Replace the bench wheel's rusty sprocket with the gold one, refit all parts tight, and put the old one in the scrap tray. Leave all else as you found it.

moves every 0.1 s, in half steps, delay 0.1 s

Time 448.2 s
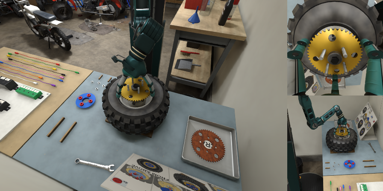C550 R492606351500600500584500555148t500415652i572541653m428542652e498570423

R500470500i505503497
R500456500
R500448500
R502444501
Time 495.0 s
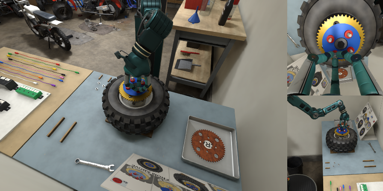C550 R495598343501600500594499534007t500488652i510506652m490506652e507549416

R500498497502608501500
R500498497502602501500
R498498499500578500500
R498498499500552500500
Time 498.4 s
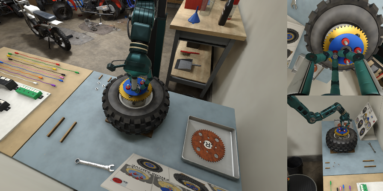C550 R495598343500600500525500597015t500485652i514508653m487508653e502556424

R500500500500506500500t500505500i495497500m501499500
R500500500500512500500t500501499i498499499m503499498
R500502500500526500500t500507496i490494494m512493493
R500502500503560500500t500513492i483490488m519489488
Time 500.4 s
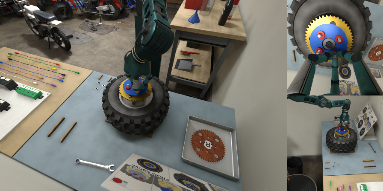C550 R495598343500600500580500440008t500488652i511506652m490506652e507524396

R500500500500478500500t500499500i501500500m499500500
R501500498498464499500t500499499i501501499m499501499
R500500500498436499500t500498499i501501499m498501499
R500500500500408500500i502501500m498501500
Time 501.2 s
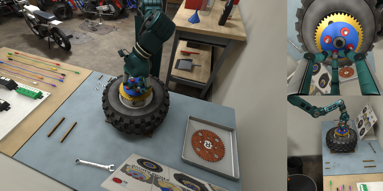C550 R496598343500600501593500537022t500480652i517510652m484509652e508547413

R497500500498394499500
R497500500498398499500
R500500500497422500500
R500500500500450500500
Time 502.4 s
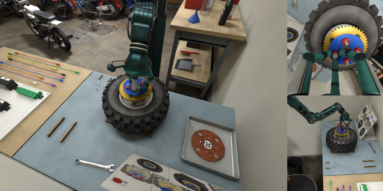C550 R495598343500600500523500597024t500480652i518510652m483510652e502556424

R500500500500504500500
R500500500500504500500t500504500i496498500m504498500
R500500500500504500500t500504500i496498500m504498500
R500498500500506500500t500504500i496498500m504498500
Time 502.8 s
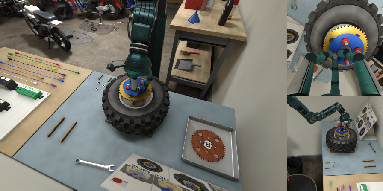C550 R495598343500600500526500597015t500485652i514508652m487508652e502556424

R500498500500512500500t500504500i496498500m499500500
R500500500500526500500t500501500i499499499m502499499
R502502501501560498500t500507496i490494494m511493494
R502502501501592498500t500512493i483490489m519489489
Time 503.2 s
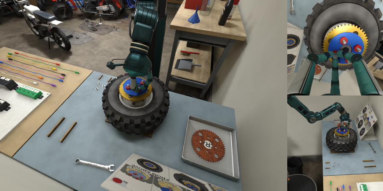C550 R495598343500600500542500591012t500486653i512507653m487508653e503556424

R501500498500606500500t500514492i483490489m519489488
R501498498500608503500t500515492i482490488m519489487
R501498498500610503500t500516491i480488486m521488485
R501498498502610501500t500517490i479488485m522487485
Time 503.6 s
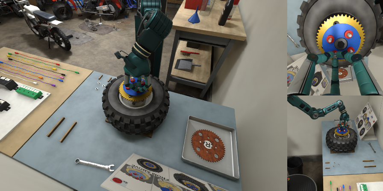C550 R495598343501600500594500533008t500488651i510506651m489506652e507550416

R501498498500606500500
R500498497500602500500
R500496500500580500500
R500496500501552498500
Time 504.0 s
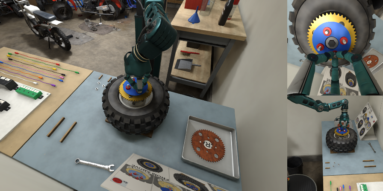C550 R495598343500600500590500457007t500488651i510506651m490506651e508534403

R500496500501530498500t500515492i481489487m519489487
R500496500500516500500t500511494i485491491m514491491
Ri485491491
Ri485491491
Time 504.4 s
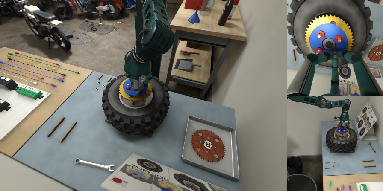C550 R495598343500600500580500440008t500488651i511506652m490506652e507525397

Rm515491491
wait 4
R500496500
hold
hold
R500496500500496500500t500507497i492495495m508495495
R500496500500490500500t500501500i499499500m501499500
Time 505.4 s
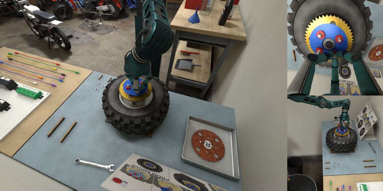C550 R495598343500600500580500440008t500488651i511506652m490506652e507525397

R500498500500480500500t500499500i501500500m499500500
R500498500500466500500t500499500i501501500m499501500
R500500500500438500500t500498499i501501499m498501499
R502502501500410500500t500498499i502501499m497502500
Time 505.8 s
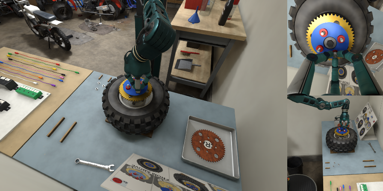C550 R495597343500600500588500453012t500486652i513507653m488507652e507530400

R502502501500398500500t500496499i503502499m496502500
R500500503500394500500
R499500502500394500500i502501500m498501500
R499502502500394500500t500499501i501501501m498501500
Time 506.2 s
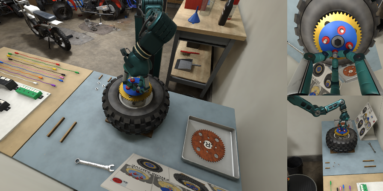C550 R496597343500600500597499525019t500482651i515509651m485509652e508546413

R499500502498394499500i501501501
R499500502498396499500t500499501
R499500502497420500500
R497500500499448502500
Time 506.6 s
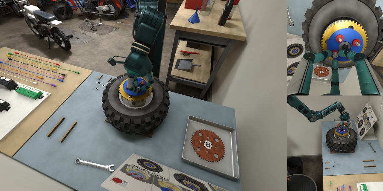C550 R496597343500600501549499587022t500480652i517510652m483510652e504555422

R498500499500470500500
R500502500501484498500
hold
hold
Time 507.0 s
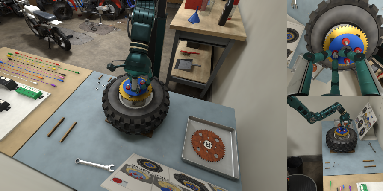C550 R495598343500600500523500597023t500480652i517510652m483510652e502556424

hold
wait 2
R500502500
hold
hold
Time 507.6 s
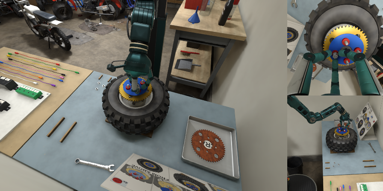C550 R495598343500600500523500597023t500480652i517510652m483510652e502556424

hold
R502500501500502500500t500505500i496498500m503498500
R502500501500504500500
R500500500500504500500t500505500i496498500
R500500500500504500500t500505500i496497500m503498500
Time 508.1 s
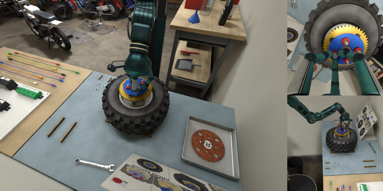C550 R495598343500600500524500597017t500484652i515508652m485509652e502556424

R500500500500504500500t500505500i496498500m503498500
R500500500500506500500t500499500i499500500m503498501
R500500500500512500500t500502499i498499499m501500500
R502500501500526500500t500509496i489494494m509495495
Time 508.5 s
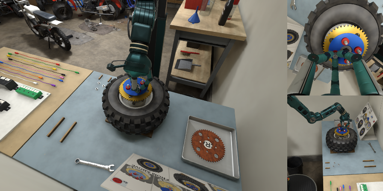C550 R495598343500600500528500596012t500486653i513507653m487507653e502556424

R502500501500560500500t500517492i480489488m517490488
R502500501500592500500t500521488i475486482m523487483
R502500501502606501500i477487484m521488485
R502498501502610501500
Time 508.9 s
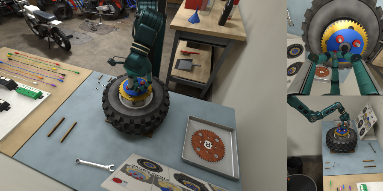C550 R495598343501600500565500576008t500488652i510506652m489506651e505554421

R500498500502610501500t500519489
R501498498500610500500
R501498498500608500500
R501498498502602501500
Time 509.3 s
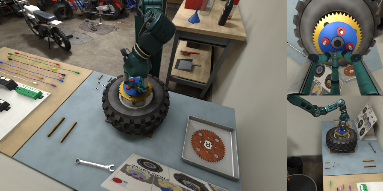C550 R495598343501600500600499502007t500488652i510506652m490506651e508543410

R500498500502578501500
R500496500502552501500
R500496500501530498500
R500498500501516498500
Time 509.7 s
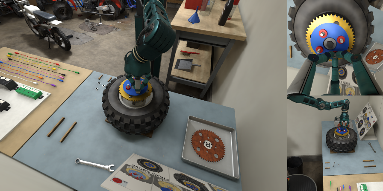C550 R495598343499600500584500446007t500488652i510506652m489506651e507528399

hold
R500496500500502500500
hold
hold
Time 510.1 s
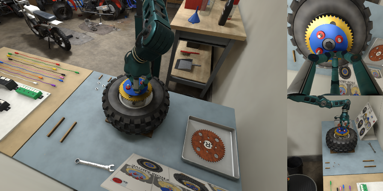C550 R495598343500600500580500440007t500488652i510506652m489506651e507524396

hold
hold
R500496500
R501494498
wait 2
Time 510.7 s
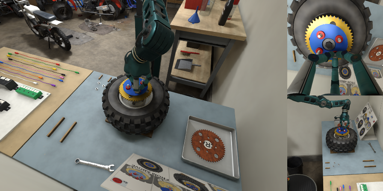C550 R495598343500600501580500440007t500488652i510506652m489506651e507524396

R500496500498496499500t500511494i488492492m512493493
R500496500498490499500t500501500i499499500m501499500
R501496498500480500500t500499500i501500500m499500500
R501498498500464500500t500499500i501500500m499501500
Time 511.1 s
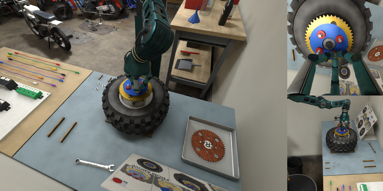C550 R495598343501600500582500442009t500488653i511506652m489506652e507526398

R500500500500436500500t500499499i501501499m498501499
R499502502500412500500t500499499i502501499m497502500
R500502503499400502500t500495499i505503499m495503500
R502500501499394502500t500494500i505503500m496502501
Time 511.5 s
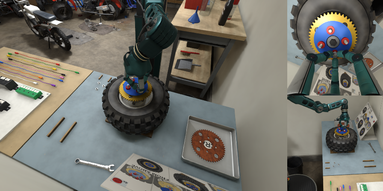C550 R495598343501600500599499485014t500485653i513508652m487507651e508539406

R499500502500392500500t500496500
R499500502500394500500t500499500i501501501
R499502502498394499500
R499502502498396499500
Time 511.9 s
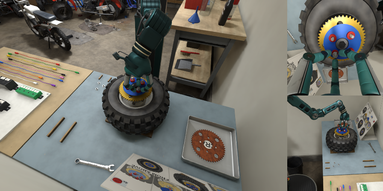C550 R496597343500600501579500561024t500479652i518510652m484510652e506552418

R499500502500420500500
R497500500500448500500
R498500499498470499500m499501500
R500500500498486499500
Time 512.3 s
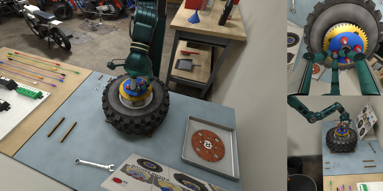C550 R495597343500600500529500596023t500480652i518510653m483510652e502556424

R502500501500494500500
hold
hold
hold
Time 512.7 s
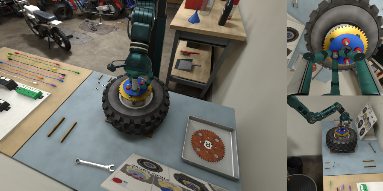C550 R495598343500600500523500597024t500480652i518510653m482510652e502556424

hold
hold
R500502500
R500504500
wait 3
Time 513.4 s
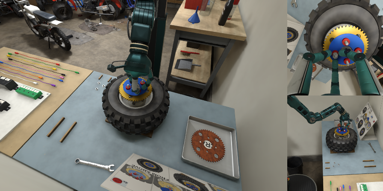C550 R495598343500600500523500597024t500480652i518510653m482510652e502556424

R500498500500502500500t500505500i495497499m504498500
R499498502500504500500
R500500500500504500500t500505500i495497500
R500500500500504500500t500505500i496498500m504498500
R500500500500504500500t500505500i496498500m504498500
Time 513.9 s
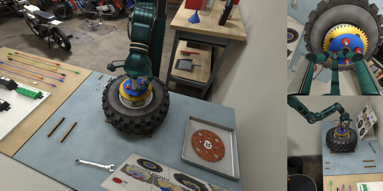C550 R495598343500600500525500597015t500485652i513508652m486508652e502556424

R500500500500506500500t500499500i499500500m504498500
R500500500500512500500t500503498i496497498m504498498
R500500500500526500500t500511494i486492492m512493492
R500500500500560500500t500518490i478487485m520488486
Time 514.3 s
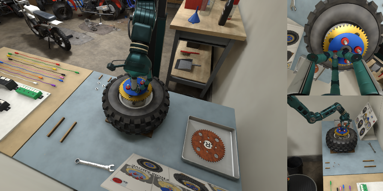C550 R495598343500600500530500595012t500486653i512507653m488507653e502556424

R500500500501592498500t500519489i477486483m522487484
R500498500502606501500i478487484m521488485
R501498498502610501500t500518490
R501498498500610500500
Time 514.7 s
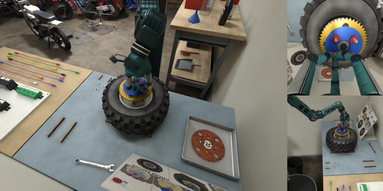C550 R495598343501600501580499561007t500488651i510506652m489506651e506552419

R501498498499608502500
R501498498502606501500
R501498498500602500500
R500498500500580500500
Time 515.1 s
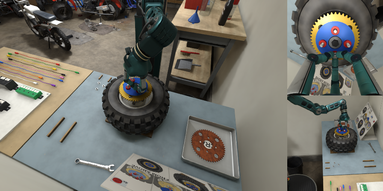C550 R495598343500600500598500483007t500488651i510506652m489506651e508539406

R500496500500552500500
R500496500501530498500
R500498500501514498500
R500498500500506500500
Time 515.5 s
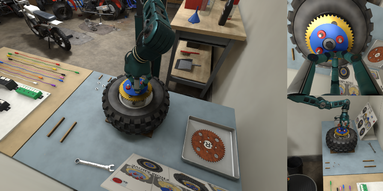C550 R495598343500600500581500442007t500488651i510506652m489506651e507526397

hold
hold
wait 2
R500496500
hold
